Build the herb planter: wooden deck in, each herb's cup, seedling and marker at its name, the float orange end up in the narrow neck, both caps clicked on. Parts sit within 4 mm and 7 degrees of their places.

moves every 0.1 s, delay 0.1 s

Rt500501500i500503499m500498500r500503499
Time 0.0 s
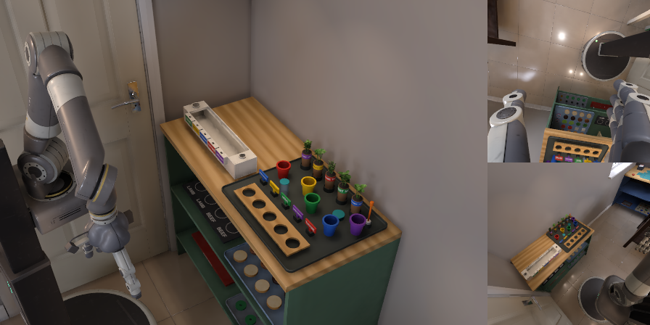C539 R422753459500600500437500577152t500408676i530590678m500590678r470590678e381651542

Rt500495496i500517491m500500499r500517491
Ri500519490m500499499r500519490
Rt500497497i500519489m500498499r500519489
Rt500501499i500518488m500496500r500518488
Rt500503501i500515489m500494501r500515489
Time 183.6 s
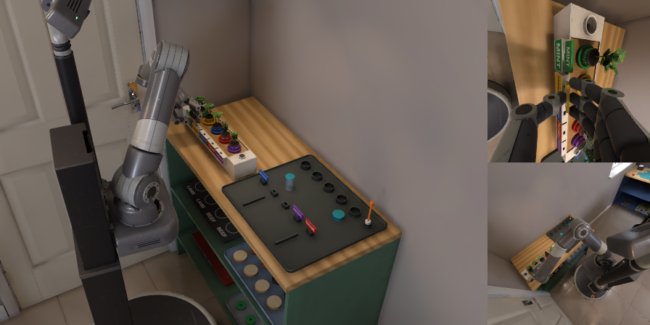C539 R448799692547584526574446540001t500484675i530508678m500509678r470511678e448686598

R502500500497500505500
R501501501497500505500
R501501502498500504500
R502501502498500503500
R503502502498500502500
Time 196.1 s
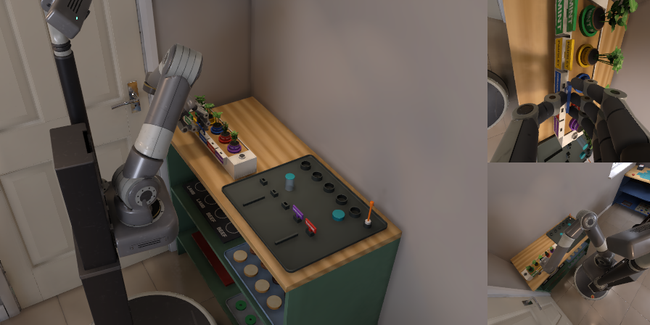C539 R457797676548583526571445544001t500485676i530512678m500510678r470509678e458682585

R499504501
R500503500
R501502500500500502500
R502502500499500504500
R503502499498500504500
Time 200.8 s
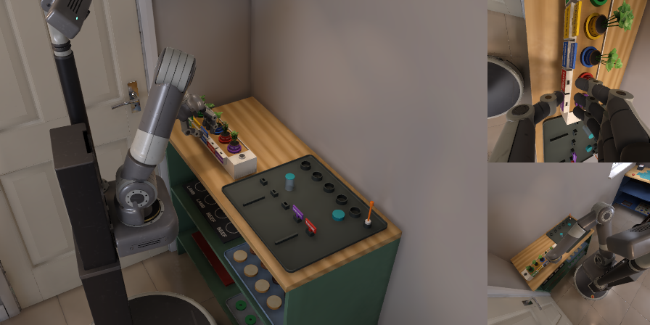C539 R463790657537591520578458547018t500478676i530520678m500520678r470520678e455674563

R508497473499501501500e494495475
R507497475e509501475
R508496475e519505472
R510496471499500501500e527510467
R512496467e525512462
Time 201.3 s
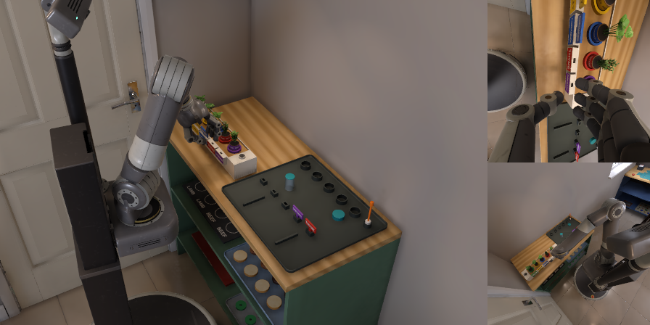C539 R467787642535591520578460547019t500478676i530520678m500520678r470520678e455672547

R516497465499501501500
R521498461499501502500
R526500458
R531502458499500502500
R534504461498501502500
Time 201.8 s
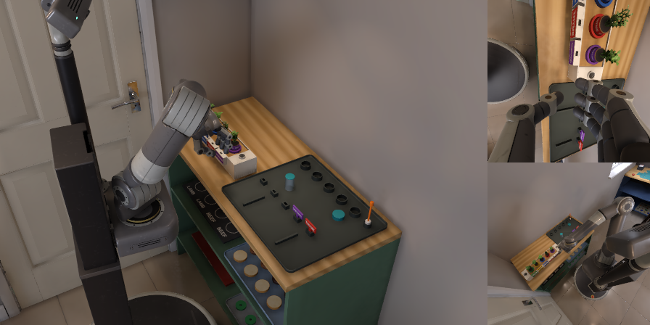C539 R480787619532593519580463547019t500478676i530520678m500520678r470520678e466683515

R537505465498501501500
R539507467498501501500
R541508468
R542508469499500501500
R541507469499500502500
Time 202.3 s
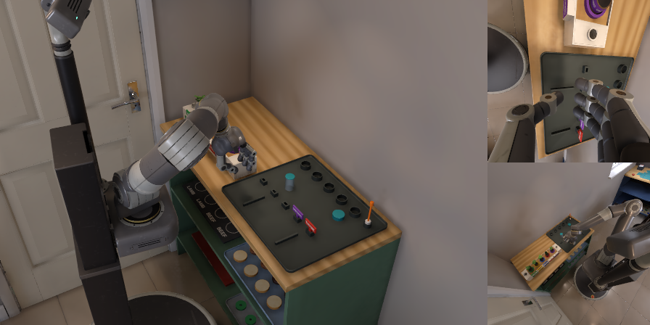C539 R502790600529594517581466548019t500478676i530520678m500520678r470520678e465692497

R541507468499501501500
R541508468498501501500e498512484
R541507469e501512487
R541507469499501501500e502511488
R541507469499501501500e503511490
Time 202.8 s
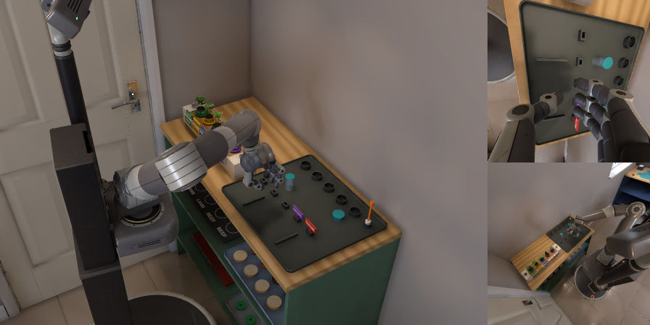C539 R522794584526595515582469548019t500478676i530520678m500520678r470520678e464698489

R541508469499500501500
R541508469499500501500
R540507469499501501500
R540507469499501501500e510512496
R538508471e511514496
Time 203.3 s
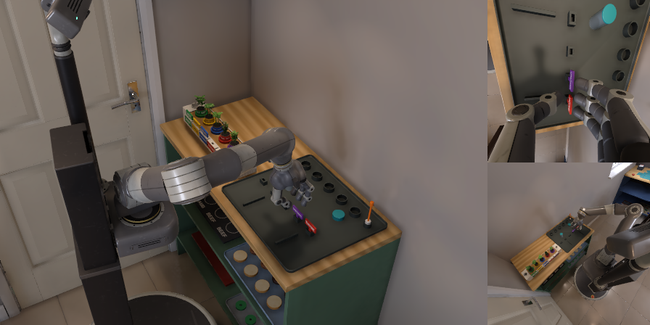C539 R545798567523596514584473547019t500478676i530520678m500520678r470520678e467705484

R533510475499500500500e511513498
R521515484e511511500
R510518493499501500500e508509500
R503512498e505505500
hold
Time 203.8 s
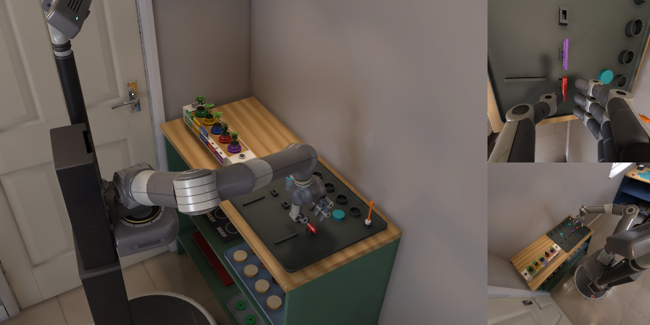C539 R557806557522597513585475547019t500478676i530520678m500520678r470520678e473712482

hold
hold
hold
hold
R500509501
R501518501500499499500
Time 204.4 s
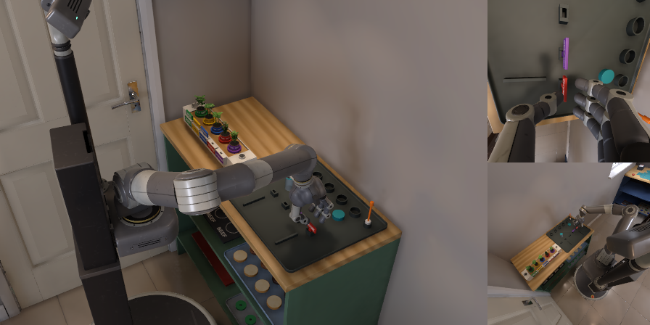C539 R557806557522597513584474547019t500478676i530520678m500520678r470520678e473712482

R501521501
R500518500
R500511501
hold
hold
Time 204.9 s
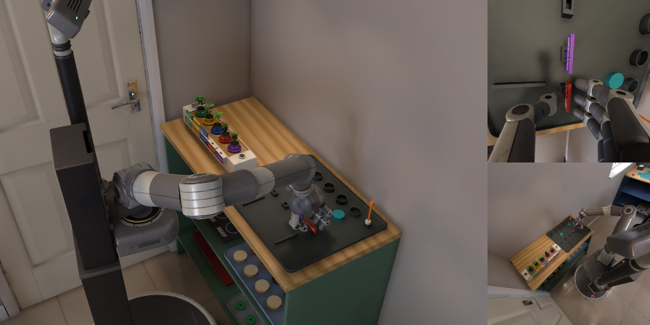C539 R558815557523597513584474548019t500478676i530520678m500520678r470520678e476716482

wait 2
Rt500505500i500497500m500495500r500496500
Rt500506500i500496500
Ri500496500m500495500r500495500
Rt500506500i500496500m500494500r500495500
Rt500506500i500496500m500495500r500495500
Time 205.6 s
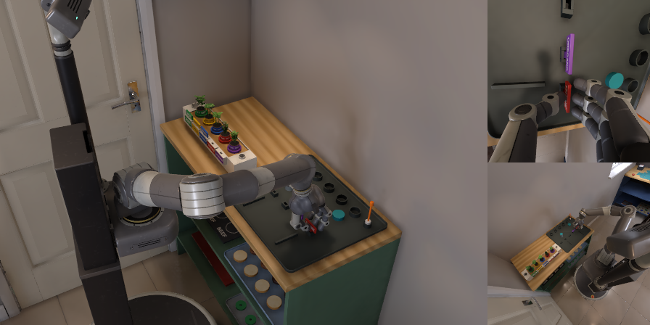C539 R558815557523596513584474548009t500483676i530516678m500516678r470516678e476716482

Rt500506500i500496500m500494500r500495500
Rt500501499i500496500m500499499r500495500
Rt500503499i500499500m500498499r500499500
Rt500506497i500499499m500497498r500499499
Rt500510496i500498499m500496499r500498499
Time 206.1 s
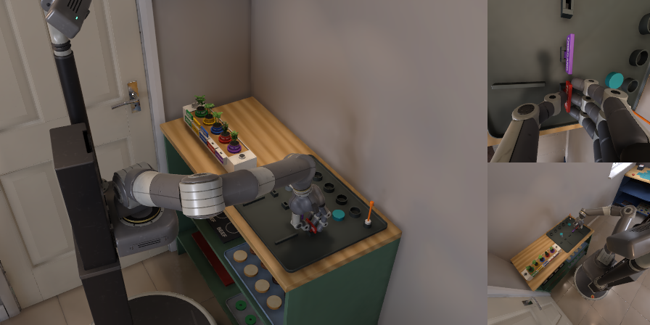C539 R558815557523596513584474548004t500485677i530513678m500513678r470512679e476716482

R500500500m500495498r500497498
Rr500496498
Ri500497498
Rr500497499
hold
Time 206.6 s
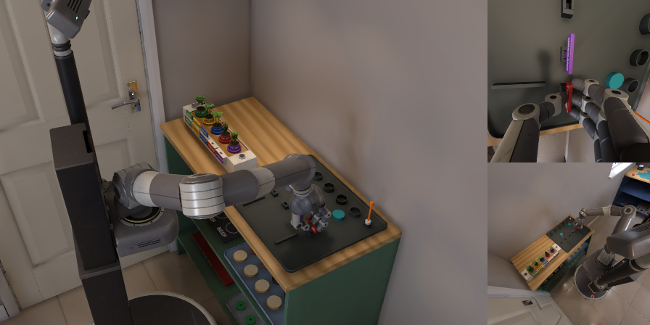C539 R558815557523597513584474548002t500487676i530513678m500512678r470512678e476716482

hold
hold
R500488500e497498499
R499476501e493492500
R493465507e489484504
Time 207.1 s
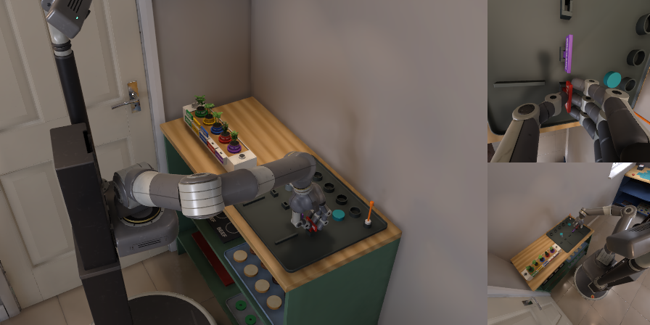C539 R558812557523596513584474548002t500487676i530513677m500512678r470512678e475715482

R485461515e486479506
R474470524501500498500e485481504
R466484532502500496500e487485503
R462493536502500496500e491488504
R461496537502500497500
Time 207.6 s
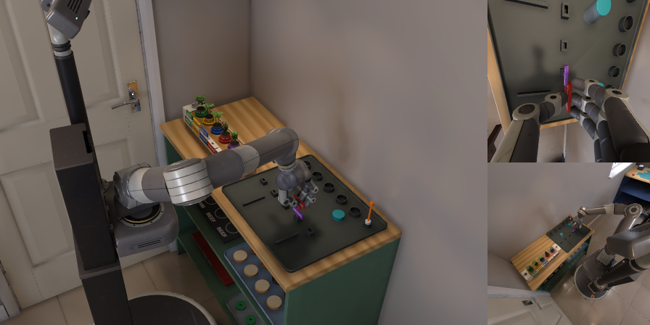C539 R545797569527595514583469547002t500487676i530513677m500512678r470512678e468706484

R461497537503500497500
R461496537503499497500
R461496537502499497500e501489513
R461496537502500497500e504489516
R462496537503500498500
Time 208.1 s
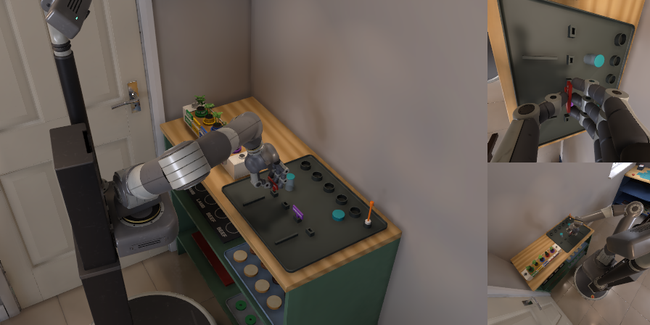C539 R521795592534592518580461546002t500487676i530513677m500512678r470512678e466697492

R461496537503500498500
R461496536502500497500
R461496537502500497500
R462496537502499497500e507486533
R462497537503499497500e506486537
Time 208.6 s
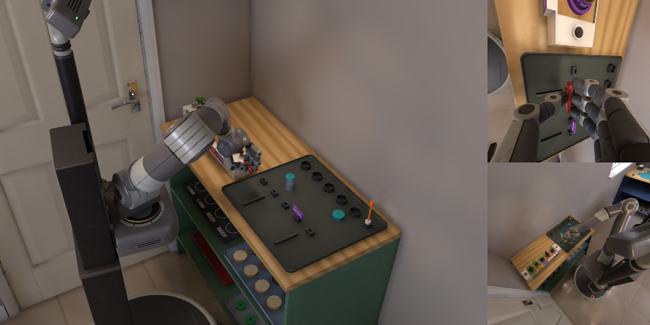C539 R502792611539589521578455544002t500487676i530513677m500512678r470512678e468689505

R462498537503500496500i500498500m500496499r500496498e502484542
R464497539503500496500e498483548
R467499539502500497500
R471500537502500498500e487484549
R476501534502499498500e483486544
